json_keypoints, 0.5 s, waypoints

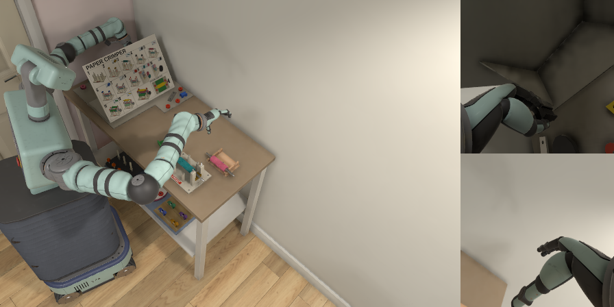R 647 -238 313, 47 7 -88, 87 13 48, 81, tips 13 -10 103, 18 89 104, 3 90 105. L 567 516 90, 8 14 -99, -47 88 9, 15, tips 12 -25 104, 21 -52 106, 6 -53 105. Base. Camera 115 -1072 1363, 37 51 -78, 87 -49 9
{"right": {"points": [590.5, -246.1, 418.7, 603.7, -244.5, 289.3, 691.0, -231.1, 337.5], "thumb": [12.6, -10.4, 103.3], "index": [17.8, 89.0, 104.3], "middle": [3.4, 89.6, 105.3]}, "left": {"points": [557.6, 499.1, 208.7, 559.1, 531.3, 91.8, 575.7, 500.7, 88.8], "thumb": [12.2, -24.8, 104.1], "index": [20.6, -51.7, 105.7], "middle": [5.6, -52.8, 105.1]}, "base": [0.0, 0.0, 0.000]}

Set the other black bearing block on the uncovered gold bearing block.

{"right": {"points": [590.7, -246.0, 418.6, 603.9, -244.5, 289.2, 691.2, -231.1, 337.3]}, "left": {"points": [592.1, 512.9, 301.3, 557.8, 538.0, 188.6, 574.3, 528.0, 183.1], "thumb": [13.9, -37.8, 100.1], "index": [19.2, -44.1, 103.4], "middle": [5.2, -46.9, 102.9]}, "base": [0.0, 0.1, 0.000]}
